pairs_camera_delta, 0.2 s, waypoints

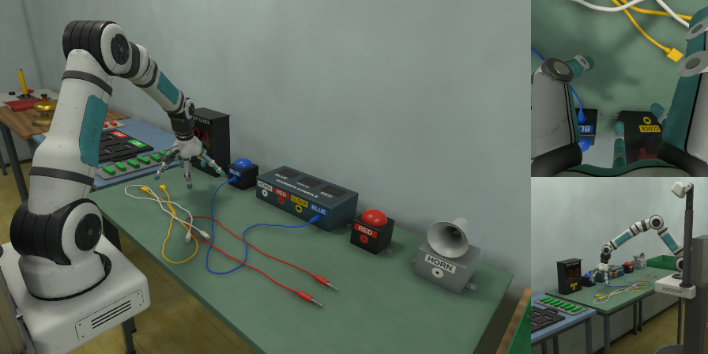R -263 -15 1247, 1 79 61, -7 -61 79, 115, tips 0 -68 147, 113 -37 129, 37 51 147, -38 52 147, -112 -37 129. Base. Camera 582, 2 -91 -41

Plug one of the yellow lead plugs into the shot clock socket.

position x=-9 y=+1 z=+1 rotation rx=-1.5 ry=-4.5 rz=-2.3 grip=-18 thumb thumb_x=+0 thumb_y=+8 thumb_z=+0 index index_x=+0 index_y=+0 index_z=+0 middle middle_x=-7 middle_y=-9 middle_z=+0 ring ring_x=+6 ring_y=-9 ring_z=+0 little little_x=+1 little_y=+0 little_z=+0 | base forward=+0 left=+0 turn_left=+0.0
